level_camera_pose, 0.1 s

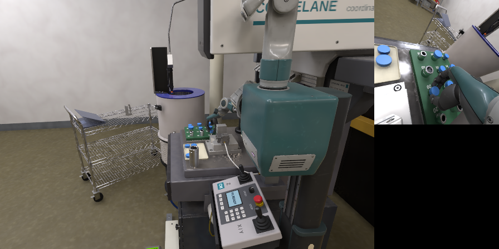R 147 550 1312, 0 100 0, -76 1 65, 19, tips 15 30 124, 24 63 125, 7 64 125, -10 43 56, -22 42 51. Base. Camera 610, -1 36 93, 100 3 0
R537637578500600500424501565019t500500500i500500500m500500500r500500500l500500500 B500500500

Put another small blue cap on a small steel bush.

R537637578500600500424501565004t501509498i499495499m500495498
